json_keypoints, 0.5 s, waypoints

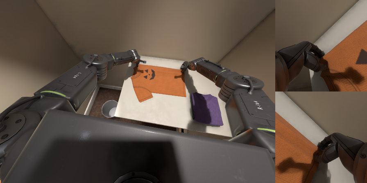R 690 -279 23, 1 0 -100, 100 1 1, 29, tips 13 18 105, 18 60 105, 3 60 105, -11 61 102, -23 63 92. L 689 107 22, 0 0 -100, -100 0 0, 29, tips 13 -19 104, 17 -61 105, 3 -60 105, -11 -61 102, -23 -63 92. Base. Camera 118 10 638, 44 8 -89, 17 -99 0
{"right": {"points": [689.4, -279.3, 143.1, 665.4, -279.2, 23.0, 714.5, -278.7, 23.2], "thumb": [12.8, 18.3, 104.6], "index": [17.7, 60.0, 105.2], "middle": [3.1, 60.0, 105.3], "ring": [-10.6, 60.8, 102.3], "little": [-22.8, 62.7, 92.0]}, "left": {"points": [688.9, 106.8, 142.2, 664.8, 106.7, 22.1, 713.7, 106.9, 22.3], "thumb": [12.6, -18.9, 104.4], "index": [17.4, -60.5, 105.4], "middle": [3.5, -60.3, 105.3], "ring": [-10.5, -60.8, 101.9], "little": [-23.5, -62.6, 92.0]}, "base": [0.0, 0.0, 0.000]}

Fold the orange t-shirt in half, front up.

{"right": {"points": [688.6, -279.7, 181.2, 664.3, -279.7, 61.0, 714.2, -279.2, 61.3], "thumb": [12.9, 17.7, 104.6], "index": [17.7, 60.4, 105.2], "middle": [3.2, 60.3, 105.3], "ring": [-10.6, 60.6, 102.3], "little": [-22.7, 63.1, 92.0]}, "left": {"points": [688.3, 107.1, 179.5, 663.6, 107.0, 59.5, 713.3, 107.1, 59.6], "thumb": [12.8, -18.4, 104.4], "index": [17.4, -60.9, 105.4], "middle": [3.5, -61.1, 105.3], "ring": [-10.5, -60.6, 101.9], "little": [-23.4, -63.0, 92.0]}}
